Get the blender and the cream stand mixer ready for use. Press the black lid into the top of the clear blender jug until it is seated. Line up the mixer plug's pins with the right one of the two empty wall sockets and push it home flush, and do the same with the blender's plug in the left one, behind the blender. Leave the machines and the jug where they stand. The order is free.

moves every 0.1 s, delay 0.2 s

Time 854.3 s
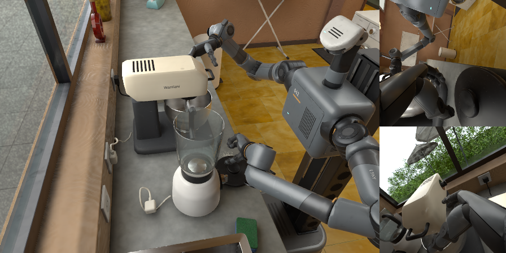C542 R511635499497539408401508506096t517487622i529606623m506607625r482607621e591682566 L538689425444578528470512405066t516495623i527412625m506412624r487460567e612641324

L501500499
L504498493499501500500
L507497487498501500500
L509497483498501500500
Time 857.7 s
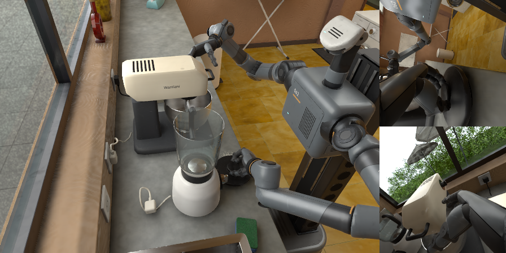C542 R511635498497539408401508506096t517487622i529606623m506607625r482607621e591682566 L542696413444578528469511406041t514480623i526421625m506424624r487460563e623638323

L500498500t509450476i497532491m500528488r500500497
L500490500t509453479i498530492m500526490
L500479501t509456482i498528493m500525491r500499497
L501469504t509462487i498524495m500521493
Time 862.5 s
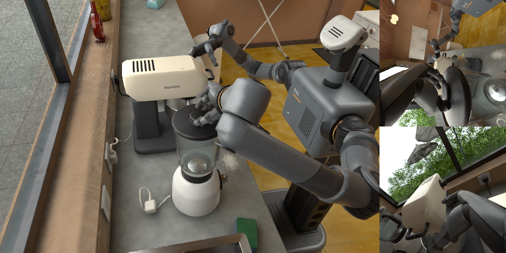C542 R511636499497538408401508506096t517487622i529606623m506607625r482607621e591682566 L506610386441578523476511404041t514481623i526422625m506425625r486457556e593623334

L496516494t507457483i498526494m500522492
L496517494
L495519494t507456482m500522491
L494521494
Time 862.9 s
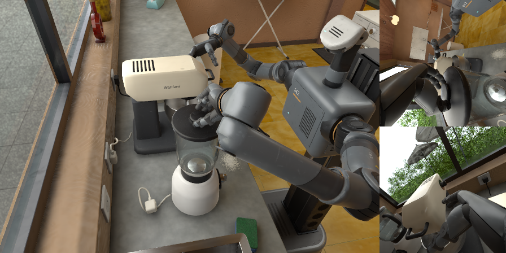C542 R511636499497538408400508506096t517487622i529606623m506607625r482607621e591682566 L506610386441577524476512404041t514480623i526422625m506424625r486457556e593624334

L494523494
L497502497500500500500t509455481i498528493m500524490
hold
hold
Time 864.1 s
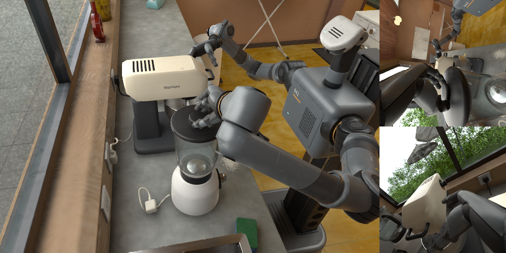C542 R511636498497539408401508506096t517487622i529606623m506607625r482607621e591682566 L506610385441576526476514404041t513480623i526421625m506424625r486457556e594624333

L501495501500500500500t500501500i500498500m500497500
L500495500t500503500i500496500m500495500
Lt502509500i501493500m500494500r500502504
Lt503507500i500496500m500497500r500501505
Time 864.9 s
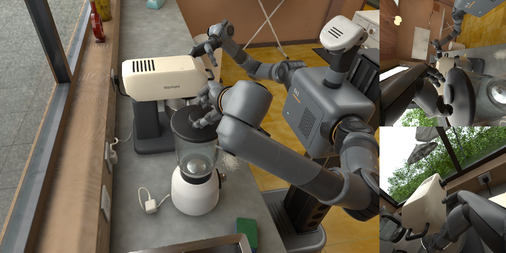C542 R511636498497539408401508506096t517487622i529606623m506607625r482607621e591682566 L506608386441576526476514404057t515490623i527415624m506418625r487459562e593623334

L500495500
L504487498500499500500
L510479494501498500500
L516478485505492499500
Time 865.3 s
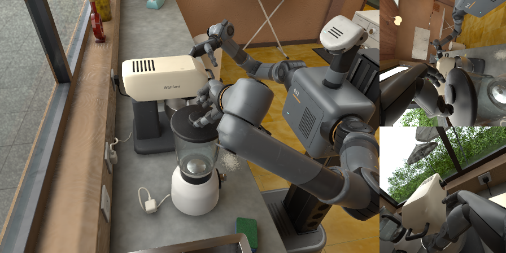C542 R511636498497539408401508506096t517487622i529606623m506607625r482607621e591682566 L507606386441576525476514404057t517490623i527416625m506417624r487460566e593623334

L520482476509484498500
L519493469513480497500
L515504466517478498500
R500500500 L505513468520478499500
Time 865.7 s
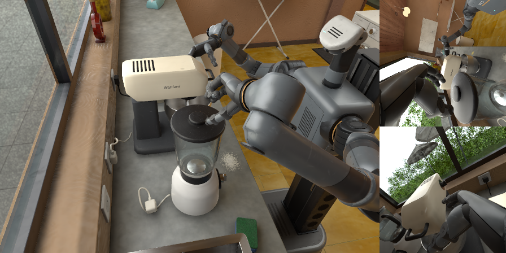C542 R511636499497538408401508506096t517487622i529606623m506607625r482607621e591682566 L513598378438575523493523403057t517491623i527416625m506416624r487460567e600621331

L497517472522480499500
L487519476523483500500
L479521479524485501500
L469524481524485500500
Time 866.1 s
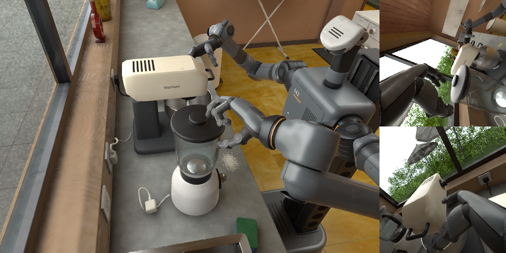C542 R511636498497539408401508506096t517487622i529606623m506607625r482607621e591682566 L515603365433569525523552418057t517491623i527416625m506416624r487460567e623624326

L461527483523486499500
L455530488522486497500e480516495
L450532493520486494500e472522495
L448533497518487492500e463522498
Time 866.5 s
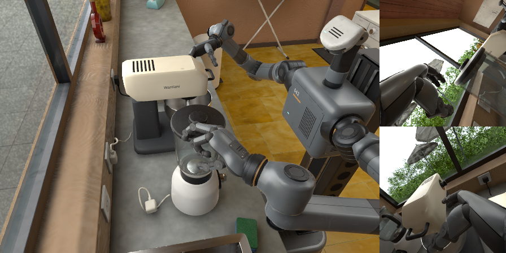C542 R511636499497539408401508506096t517487622i529606623m506607625r482607621e591682566 L500614357427560533539576448057t517491623i527416625m506416624r487460567e628626325

L448535499515488489500e460517502
L453533501512490486500
L460530501509492485500
L467528501507495484500
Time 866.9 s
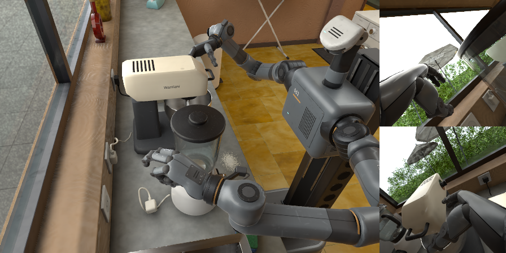C542 R511636498497539408401508506096t517487622i529606623m506607625r482607621e591682566 L478629355430562535559578478057t517491623i527416625m506416624r487460567e613634325

L472528501505498483500
L476530502503499481500
L480533502502499478500
L484535505501499475500
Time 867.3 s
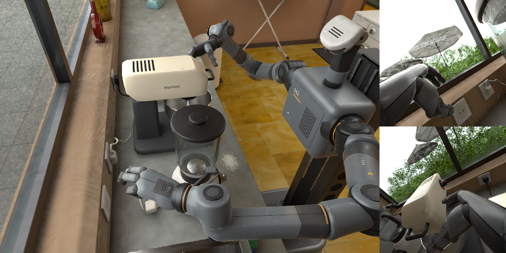C542 R511636498497539408401508506096t517487622i529606623m506607625r482607621e591682566 L464644355446574539578562490057t517491623i527416625m506416624r487460567e598631330

L489538508500499473500
L494539512498499473500
L498540515496499474500
L502537517495499476500
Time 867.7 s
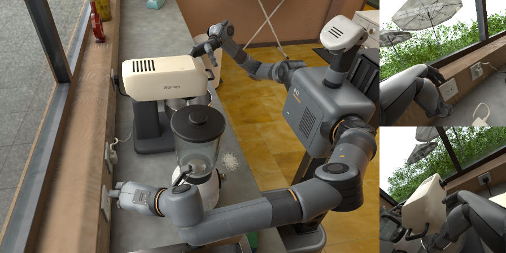C542 R511636499497539408401508506096t517487622i529606623m506607625r482607621e591682566 L459661357478589540596528492057t517491623i527416625m506416624r487460567e582625340

L505532518494499480500
L506527518494499484500
L507524517494499486500
L507520514494500489500
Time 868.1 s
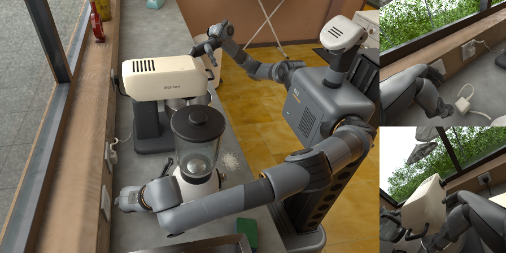C542 R511636499497539408401508506096t517487622i529606623m506607625r482607621e591682566 L461677365509594533600494493057t517491623i527417625m506416624r487460567e570626353

L506516512495500491500
L504510508497500494500
hold
hold
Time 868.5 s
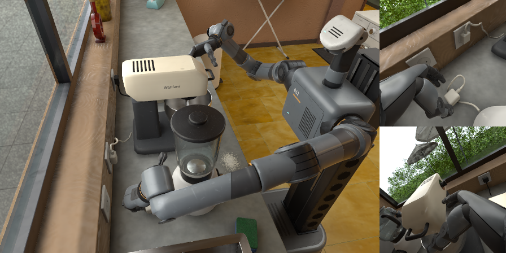C542 R511636499497539408401508506096t517487622i529606623m506607625r482607621e591682566 L465685370524594526597477494057t517491623i527416625m506416624r487460567e565627359

hold
L500508501499498500500t500498500i500501500m500501500
L501516503497496499500t500495500i500502500m500502500
L502518504497496499500t501485499i500507499m500507499r500500498
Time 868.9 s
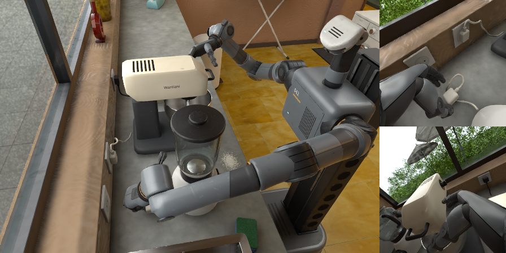C542 R511636498497539408401508506096t517487622i529606623m506607625r482607621e591682566 L465686371524594526597476495057t517491623i527417625m506416624r487460567e564627360

L502515503497497500500t500496500i500504500m500504500r500500501
L503514502498497500500t501492500i500504500m500504500r500500499
L503511502499498500500t501483497i499509499m500509498r500499498
L501506501499499500500t500498500i500504500m500504500r500500501
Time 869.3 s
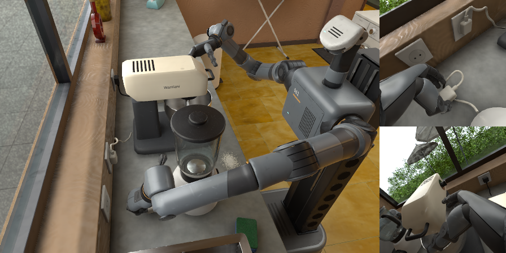C542 R511636499497539408401508506096t517487622i529606623m506607625r482607621e591682566 L465694372524594523597475501043t517481623i526421624m506421624r487460566e564626360

L500501500t499505501i500499500m500507501
L500500500t500495500i500504500m500502501r500500501
L500499500t503471491i499515497m500512496r500500498
L500498500t506451477i498526493m500521490r500500497
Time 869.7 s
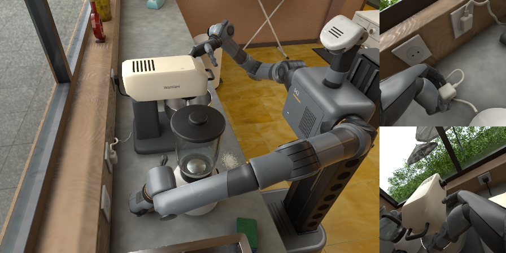C542 R511636499497539408401508506096t517487622i529606623m506607625r482607621e591682566 L466696372524595522597475503037t517479623i526424624m506428625r487460567e564626360

L500497500t508448471i498530490m500526488r500500497
L500497500t508450472r500500497
L500497500t509450471i497531490m500527488r500500497
Lt510449471m500528488r500500497
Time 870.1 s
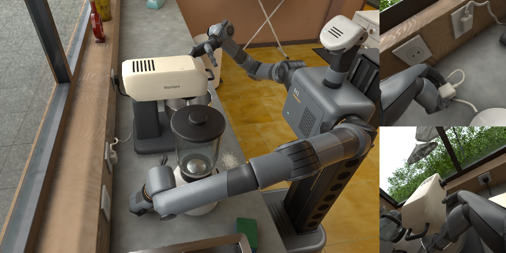C542 R511636499497539408401508506096t517487622i529606623m506607625r482607621e591682566 L466695372524595522597475503030t515473623i526426624m506428624r487460564e564626360

Lt511448470i497532489m500529487r500500497
hold
Lm500530486r500499497
L500497500
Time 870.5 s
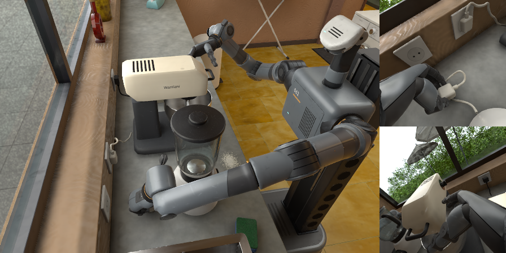C542 R511636499497539408401508506096t517487622i529606623m506607625r482607621e591682566 L466695372524595522597475503029t513474623i526427625m506428624r487460560e564625360

L500487499501502500500
L498476497503505500500t512447469i497532489r500499499
L496469493507506503500
L495468489510506507500
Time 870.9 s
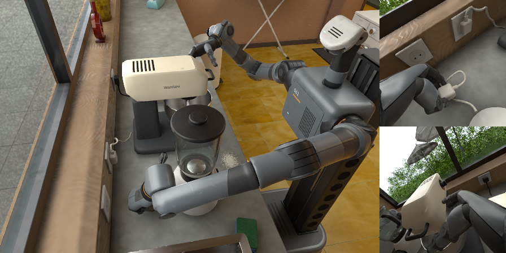C542 R511636499497539408401508506096t517487622i529606623m506607625r482607621e591682566 L466691372524594523597475501029t512474623i526427625m506429624r487459557e565625360

L493466485512506512500
L493463484511506516500t514449472i498530489m500529487r500499499
L493458485506508518500t514451474i498528490m500528488
L493455489501511519500t514452476i498527491m500527489
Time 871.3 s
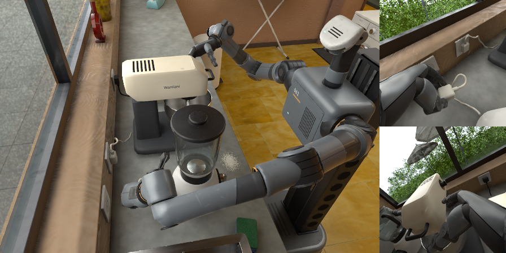C542 R511636498497539408401508506096t517487622i529606623m506607625r482607621e591682566 L463677368514593535599489488029t509474622i526429625m506428625r487458557e566627357

L493465494496512518500t514454477i498526491m500526489
L494479497493513516500t513455479i498525492
L495495500490514514500t513456480i498524492m500525490
L495507502488515513500t513457480
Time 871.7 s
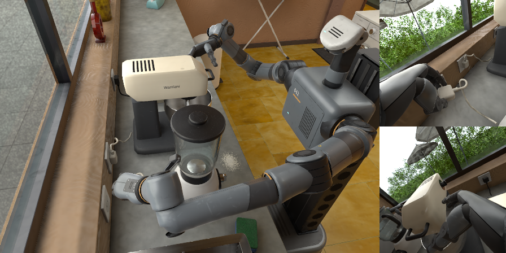C542 R511636498497539408401508506096t517487622i529606623m506607625r482607621e591682566 L459662363497594534596513474029t509474622i526429625m506428625r486457556e570626352

L495512504487517512500t512457481i498523492m500524490
L495512505486517513500t512458482i498523493m500523491
L495511505484518514500t511456480i498523492m500524490
L495509504483518514500
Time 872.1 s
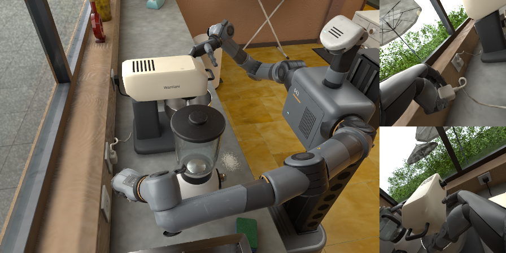C542 R511636498497539408401508506096t517487622i529606623m506607625r482607621e591682566 L456664364482597517580525446029t510474623i526429625m506428625r486457556e569629352

L494510503483518515500
L494512504482518516500t512454478i498524492m500525490
L495512505481517517500t512453477i498525491
L496512504481516517500
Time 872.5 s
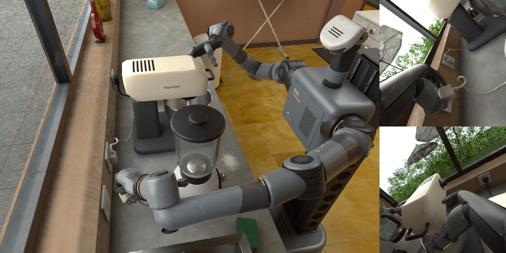C542 R511636499497539408401508506096t517487622i529606623m506607625r482607621e591682566 L453668365462592499556523420029t510474623i526429625m506429625r486457556e568632352

L496512504481514517500
L496514504481512517500
L496513503482510517500t512454478i498524492m500525489
L496512502485508515500
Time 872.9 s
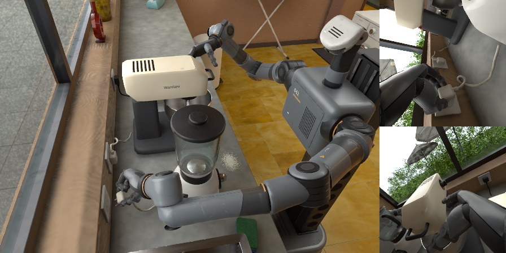C542 R511636499497539408401508506096t517487622i529606623m506607625r482607621e591682566 L450673367438577485532508406029t509474623i526429625m506428625r486457556e571634348

L497509502488505512500
L498508502490503510500
L499505502492503509500t512455479
L499503501493502507500
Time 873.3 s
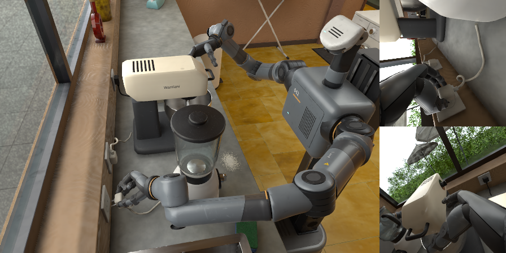C542 R511636498497539408401508506096t517487622i529606623m506607625r482607621e591682566 L448677367422558478522493403029t509474623i526429625m506428625r486457556e574637344

hold
L500501500
hold
hold
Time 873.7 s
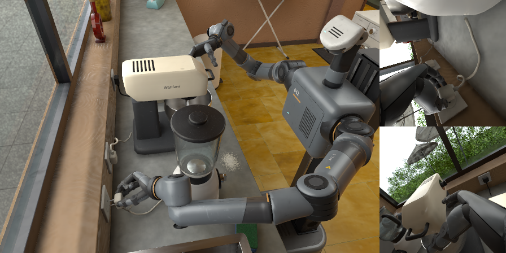C542 R511636499497539408401508506096t517487622i529606623m506607625r482607621e591682566 L447678368417550475521487403029t509474623i526429625m506428625r486457556e576639343

L500500499500500501500
L500501500501500503500
L500502501502499506500
L500502501503498507500
L500502500503498507500
